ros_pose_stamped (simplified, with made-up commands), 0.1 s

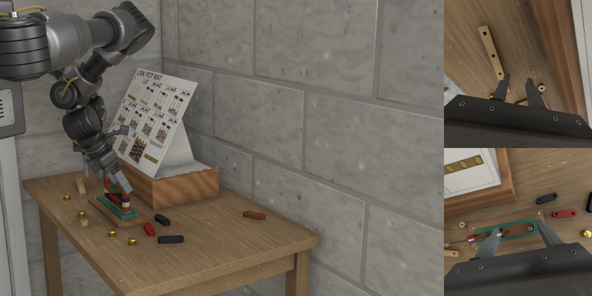R 471 -104 95, 43 -20 -88, -42 -91 0, 76. L 592 122 57, 0 0 -100, 43 -90 0, 34. Camera -582 -1118 589, 81 53 -26, 54 -84 -1
right_pose: {position: {x: 0.4711, y: -0.1043, z: 0.0950}, orientation: {x: 0.948, y: -0.208, z: 0.236, w: 0.053}}
right_gripper: {position: 0.0757}
left_pose: {position: {x: 0.5915, y: 0.1222, z: 0.0566}, orientation: {x: 0.976, y: 0.219, z: 0.001, w: 0.001}}
left_gripper: {position: 0.0338}

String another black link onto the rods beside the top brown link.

right_pose: {position: {x: 0.4719, y: -0.1043, z: 0.0947}, orientation: {x: 0.948, y: -0.208, z: 0.236, w: 0.053}}
left_pose: {position: {x: 0.5922, y: 0.1218, z: 0.0559}, orientation: {x: 0.976, y: 0.219, z: 0.000, w: 0.001}}
